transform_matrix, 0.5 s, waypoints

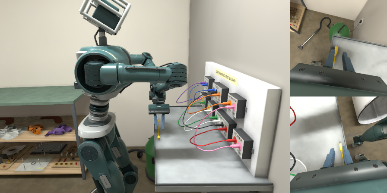R 295 -46 59, 0 -51 -86, -100 -1 0, 25. L 298 338 55, 3 53 -85, 100 -4 1, 24. Base. Camera 263 -964 507, -4 96 -29, 100 3 -4
right matrix: 0.012 -1.000 0.003 0.295 -0.858 -0.012 -0.513 -0.046 0.513 0.003 -0.858 0.059; gripper: 0.025
left matrix: 0.032 0.999 0.029 0.298 0.847 -0.043 0.529 0.338 0.530 0.008 -0.848 0.055; gripper: 0.024
base: 0.000 0.000 0.000

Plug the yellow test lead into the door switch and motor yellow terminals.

right matrix: -0.007 -1.000 -0.017 0.293 -0.854 0.015 -0.520 -0.048 0.521 0.011 -0.854 0.051
left matrix: 0.009 1.000 0.012 0.295 0.847 -0.014 0.532 0.337 0.532 0.005 -0.847 0.051
